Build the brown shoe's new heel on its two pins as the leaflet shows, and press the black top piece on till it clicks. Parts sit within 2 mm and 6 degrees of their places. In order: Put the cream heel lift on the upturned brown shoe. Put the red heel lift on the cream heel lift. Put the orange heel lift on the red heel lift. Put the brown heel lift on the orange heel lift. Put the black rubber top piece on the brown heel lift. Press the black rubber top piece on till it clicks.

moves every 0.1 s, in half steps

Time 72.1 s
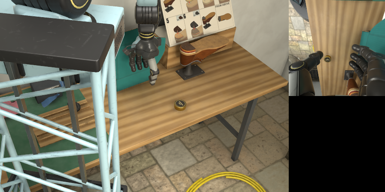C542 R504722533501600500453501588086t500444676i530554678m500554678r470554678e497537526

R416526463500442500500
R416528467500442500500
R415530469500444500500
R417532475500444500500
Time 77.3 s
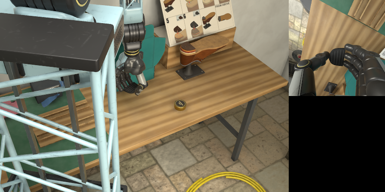C542 R492735526499600501427499568043t500466675i530531678m500533678r470532677e482552533

R588468534500560502500
R586468539500560500500
R583470543500560502500
R580472551500560502500
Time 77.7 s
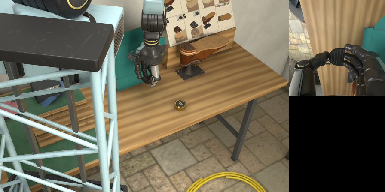C542 R510728535498600501465499593043t500466675i530531678m500533678r470532677e506545524

R580474555500560502500
R575476558500560500500
R570476564502560500500
R568478569502560500500
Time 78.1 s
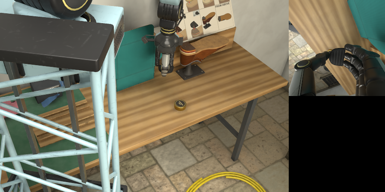C542 R526723548498600502510499600043t500466675i530531678m500533678r470532677e516543518

R565480571502560500500
R561484575502560500500
R556486578502560500500
R552488581502560500500
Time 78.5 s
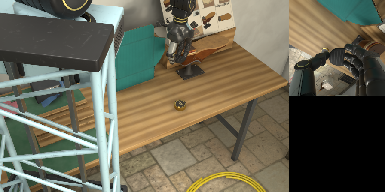C542 R539720564499600503553498585043t500466675i530531678m500533678r470532677e517546518

R549490587502560500500
R548494597502558498500
R545498605500552498500
R535502601500536498500
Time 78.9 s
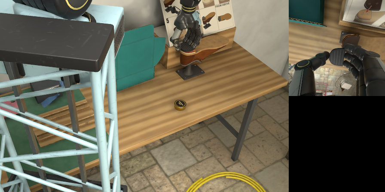C542 R549719585500600503582498557043t500466675i530531678m500533678r470532677e511556523

R529508588502520498500
R518514561
R509518536
R504512515
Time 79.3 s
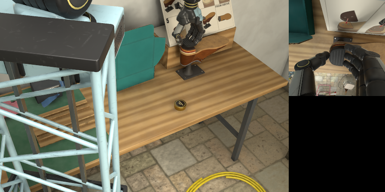C542 R552722597501600503585498552044t500465675i530531678m500533678r470532677e508570526

R501504504
hold
hold
R500502500500500498500
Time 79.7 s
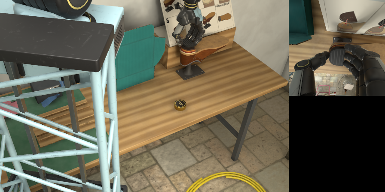C542 R553722598501600504585497552044t500465675i530531678m500533678r470532678e508571526

R500506500496502497500
R498510500496502497500
R498510500498500498500
R502508498
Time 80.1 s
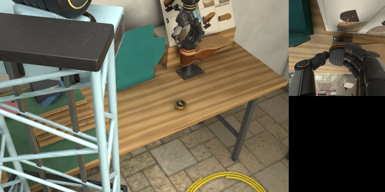C542 R552724598503600502585497552045t500465676i530531678m500533678r470532678e506573526

R502506498
R500506500
Ri500497499m500483495
hold
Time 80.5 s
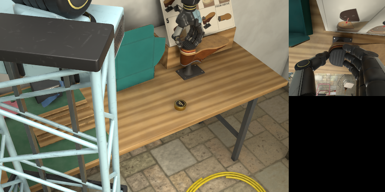C542 R552725598503600502585496552045t500466675i530526676m500534678r470532677e506575526

hold
R500506498
R500510498
R500514498
R500518498
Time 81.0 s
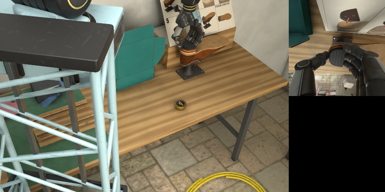C542 R552725598503600502585496552045t500466675i530526676m500534678r470532677e506575526

R500522498
R500526498t500523493i500495499m500486497
R500526498
R500528498
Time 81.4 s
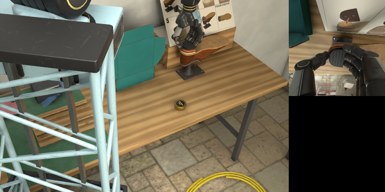C542 R552725598503600502586496552045t500466675i530526676m500534678r470532677e506576526

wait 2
R500530498
R500534498
R500536498
R501538496
hold
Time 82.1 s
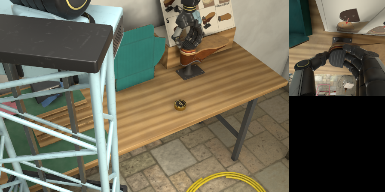C542 R552726598503600503586496552045t500466675i530526675m500534678r470532677e507577526

hold
R501540496
R501542496
R501544496
R501546496
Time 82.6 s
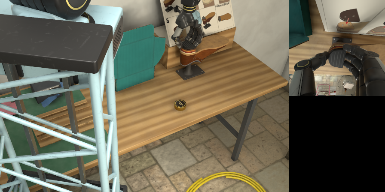C542 R552726598503600503585496552045t500466675i530526675m500534678r470532677e507577526

hold
hold
R501534496
R501522496
R501512496
